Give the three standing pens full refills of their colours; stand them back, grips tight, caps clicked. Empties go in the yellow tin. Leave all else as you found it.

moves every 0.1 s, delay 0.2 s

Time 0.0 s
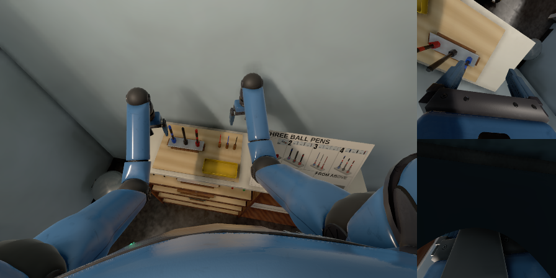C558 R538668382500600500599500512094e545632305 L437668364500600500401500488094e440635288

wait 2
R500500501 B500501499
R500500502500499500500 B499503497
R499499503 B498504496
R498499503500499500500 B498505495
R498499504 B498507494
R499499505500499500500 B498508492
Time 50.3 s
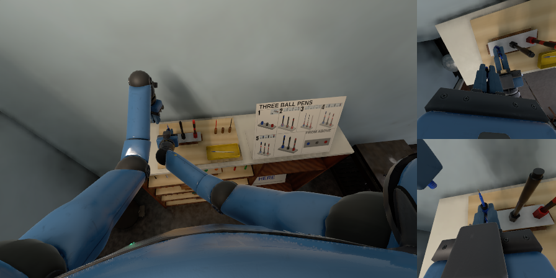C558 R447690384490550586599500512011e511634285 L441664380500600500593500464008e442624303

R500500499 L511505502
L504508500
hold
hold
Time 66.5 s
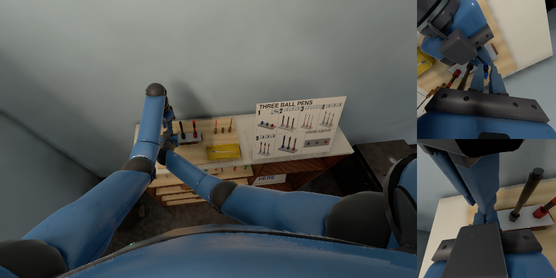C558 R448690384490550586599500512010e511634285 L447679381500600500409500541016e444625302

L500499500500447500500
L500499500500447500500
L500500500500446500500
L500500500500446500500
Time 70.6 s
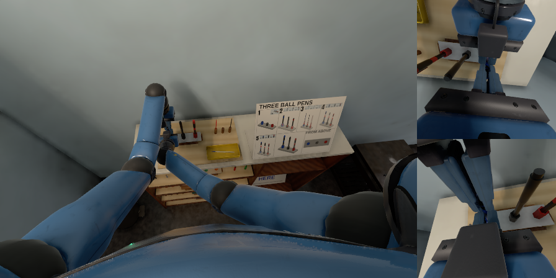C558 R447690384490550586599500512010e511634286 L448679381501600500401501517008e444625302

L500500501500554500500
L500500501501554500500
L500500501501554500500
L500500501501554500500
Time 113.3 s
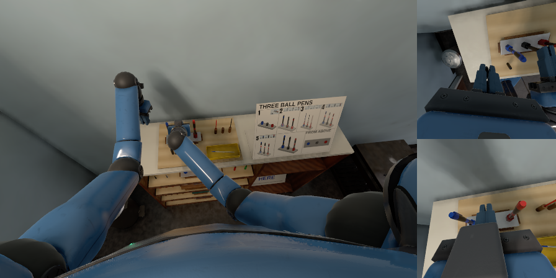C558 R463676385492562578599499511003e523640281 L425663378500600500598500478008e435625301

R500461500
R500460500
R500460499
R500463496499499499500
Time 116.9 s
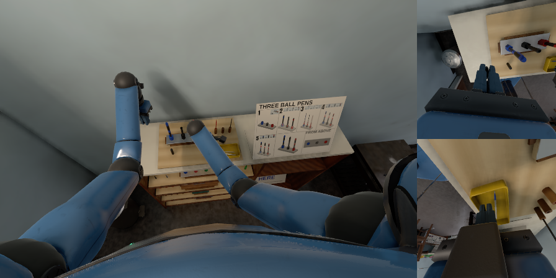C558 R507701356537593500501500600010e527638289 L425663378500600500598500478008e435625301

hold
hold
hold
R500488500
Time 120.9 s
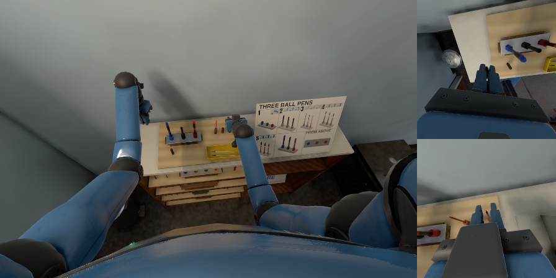C558 R528682397491561578599500512020e546646272 L425663378500600500598500478008e435625301

R500499500
hold
hold
hold
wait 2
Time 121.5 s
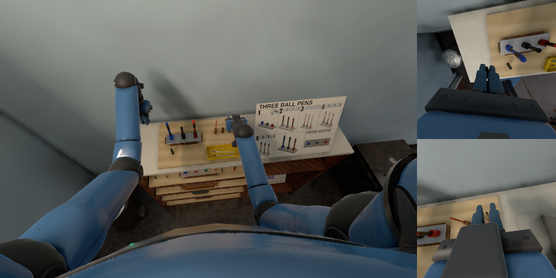C558 R528682398491561578599500512004e546646273 L425663378500600500598500478008e435625301

hold
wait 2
R500488500
R500474500
R500466499
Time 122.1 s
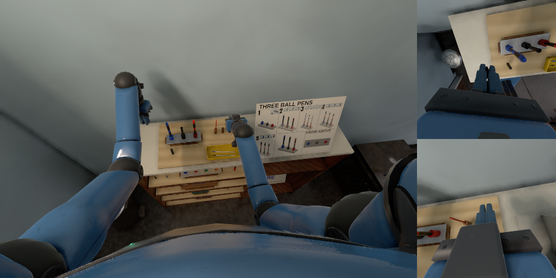C558 R528680398491561579599500512003e546646273 L425663378500600500598500478008e435625301

R500464496
R502467485
R501472473
R490478466
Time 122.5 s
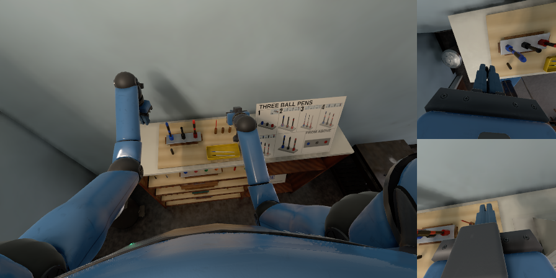C558 R528665395491561578599500512003e546646271 L425663378500600500598500478008e435625301

R475484467
R461489477
R451493488
R445494493
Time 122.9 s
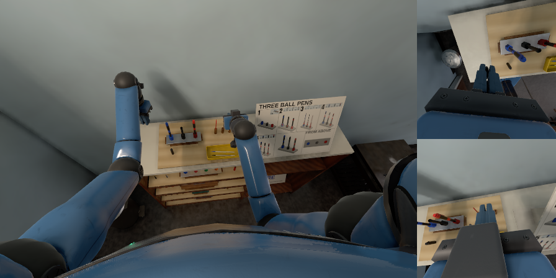C558 R518657382491561579599500511003e546648264 L425663378500600500598500478008e434625302

R445494494
R447494494
R448494492
R447493492
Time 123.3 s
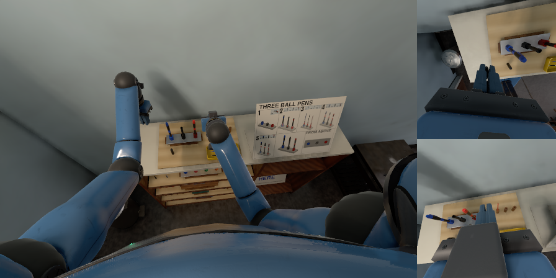C558 R495655379492561579599499511003e540646269 L425664378500600500598500478008e435625301

R447493493
R452494495
R459495500
R472498510
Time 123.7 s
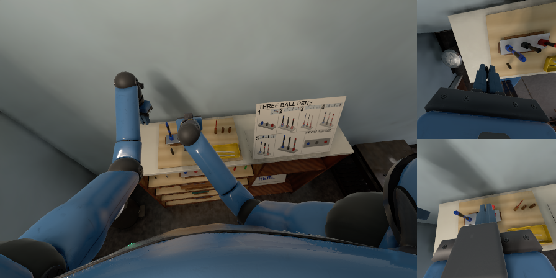C558 R472652377491561579599499511003e529643276 L425663378500600500598500478008e435625301

R485500518
R494501521
R498501518
R500500510
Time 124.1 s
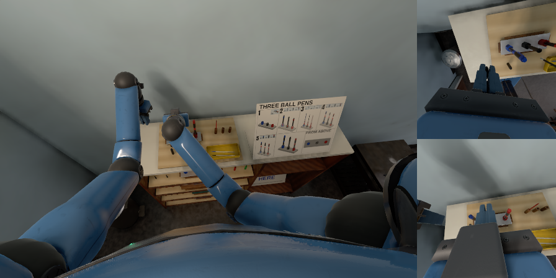C558 R464652383491561578599500511003e522639282 L425663378500600500598500478008e435625301

hold
hold
hold
hold
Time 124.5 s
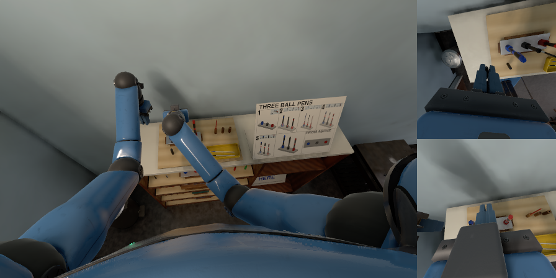C558 R464652386491561578599500512003e521639284 L425663378500600500598500478008e435625301

R500500500
R500501500
R500501499
R500502499
R500503499
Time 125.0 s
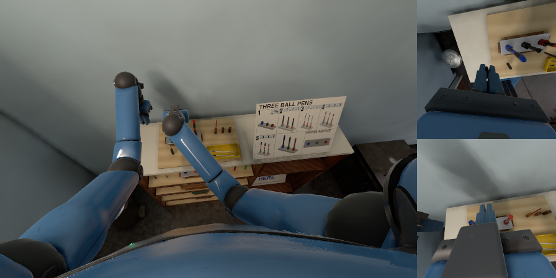C558 R464652386491561578599500512003e521639283 L425663378500600500598500478008e435625301

R500505500
R500505500
R500505500
R500505499
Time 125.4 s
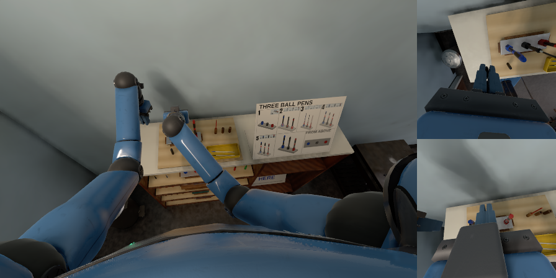C558 R463654386491561578599500511003e522639283 L425663378500600500598500478008e435625301

R500505499
R500505500
R500504500
hold
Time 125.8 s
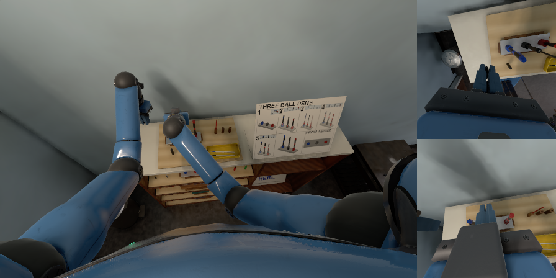C558 R463656385491561578599500512003e522639283 L425663378500600500598500478008e435625301

hold
hold
R500512499
R500524499
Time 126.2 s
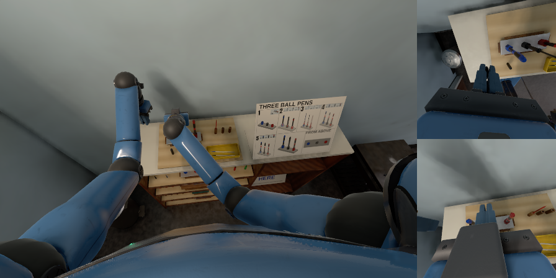C558 R463657386491561578599500512003e522639283 L425663378500600500598500478008e435625301

R501530500500500500500
R501530500
R500527499
R499521499
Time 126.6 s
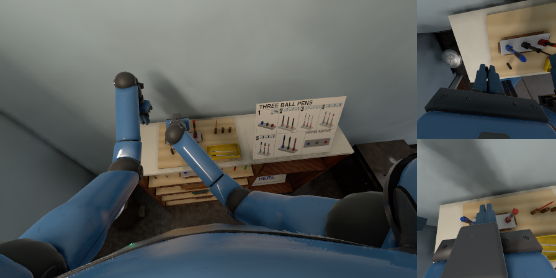C558 R464669386491561578599500511003e523640281 L425663378500600500598500478008e435625301

R500514500
R500509500500500500517
hold
R500501499
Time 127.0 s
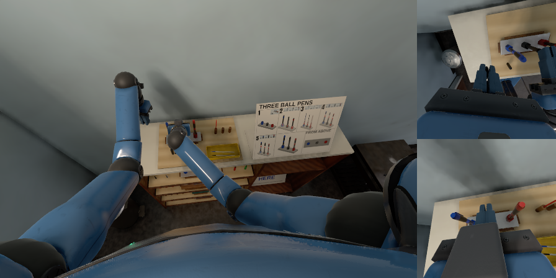C558 R464676386491561578599500511003e523640281 L425663378500600500598500478008e435625301

hold
hold
hold
hold
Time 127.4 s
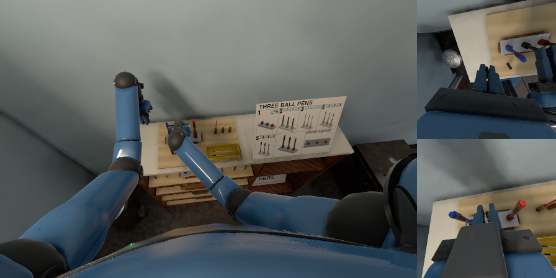C558 R463677385491561578599500511020e523640281 L425663378500600500598500478008e435625301

hold
R500509500502500501504
R500519501505500501500 L502500500
R501524501507500501500 L511500501500502500500
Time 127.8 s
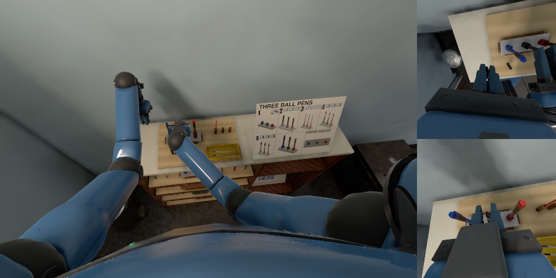C558 R463678386491560579599500511024e524640281 L425663378500600500598500478008e435625301

R500524500508500501500 L521500503500505500500
R500521499506500501500 L532499504500507500500
R500516499504500501476 L540499505500509500500
R500508500 L545500505500510500500
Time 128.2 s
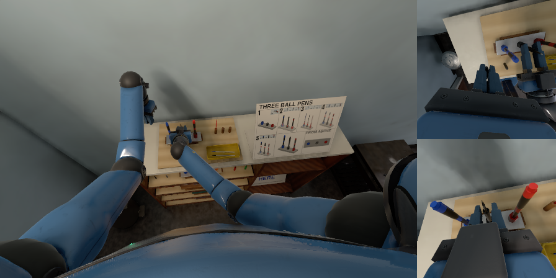C558 R464688386491552585599500511024e524641280 L434663379500600500596500472008e439625302

R500502500501499500500 L546500505500510500500
L544499505500509500500
R501500499500500500500 L539499505500509500500
L531500504500507499500
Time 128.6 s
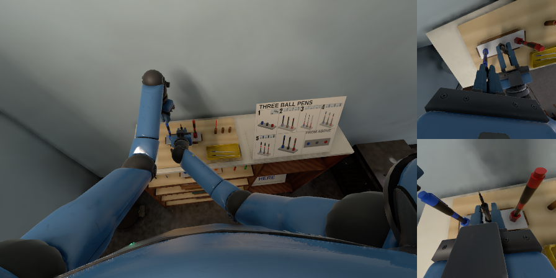C558 R463691386490550586599500512011e523641280 L453663381500600500591500458008e447623304

L522501503500505499500
L512505501
L504508500
hold
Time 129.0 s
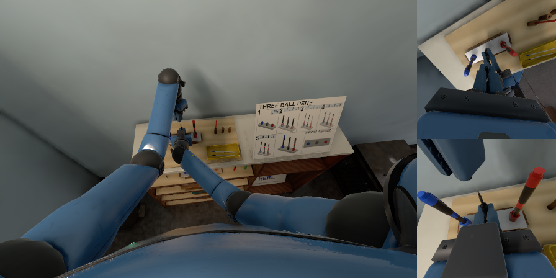C558 R463691386490550586599500512010e523641280 L463665383500600500587500451008e452621305

L500502499
hold
hold
hold
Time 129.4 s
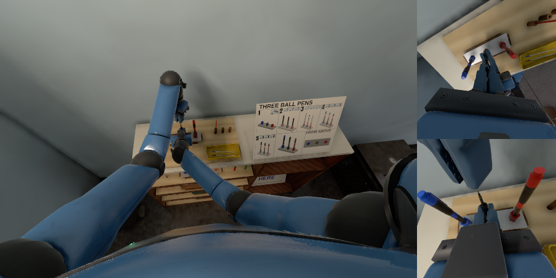C558 R464691386490550586599500512010e524641280 L464666383500600500587500451008e452621305

L499500500501501500500
L499502500
L499504500500501501500
L500504500
L501504500500500500500
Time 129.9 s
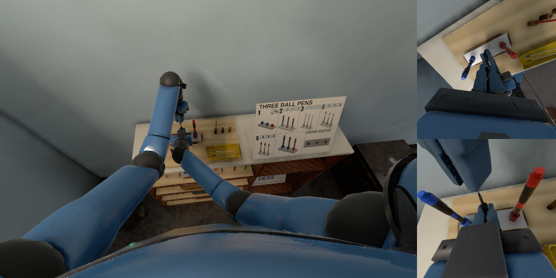C558 R464690386490550586599500512010e524641280 L463667383500600500586500450008e452621305

L500505500
L499506499
L500505499
L500505500
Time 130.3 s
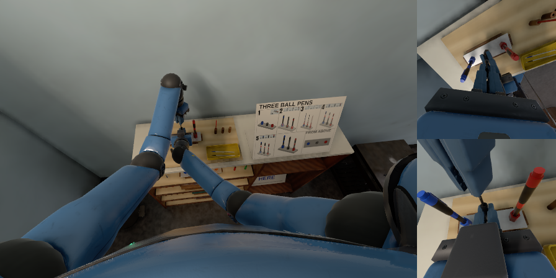C558 R464691386490550586599500512010e523641280 L463670383500600500586500450008e452622304

L500505500
L500505500
L500505500
L500507499
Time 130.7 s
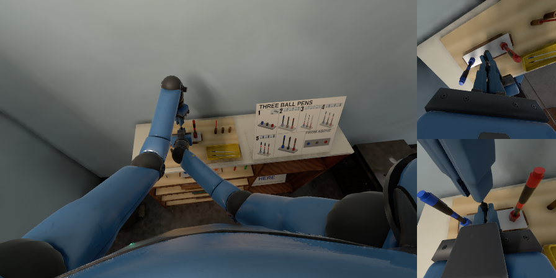C558 R464691386490550586599500512010e524641280 L464672383500600500586500450008e452622304

R500500500500500500500 L500500500
hold
hold
hold
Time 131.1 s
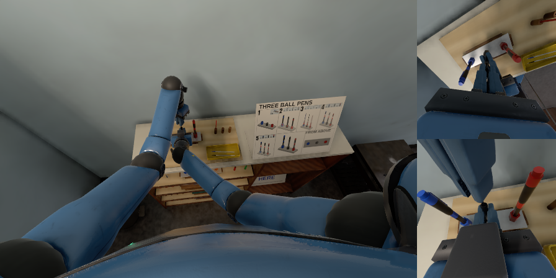C558 R464690386490550586599500512010e524641280 L464672383500600500586500450008e452622304

L500500499
hold
hold
L500501500493500499500
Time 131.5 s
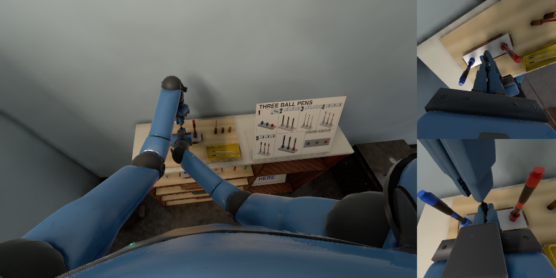C558 R464690386490550586599500512010e523641280 L464672383500600500586500450008e452622304

L500503501486499498500
L499503501488499496500
L498503499500499492500
L498501499512499488500
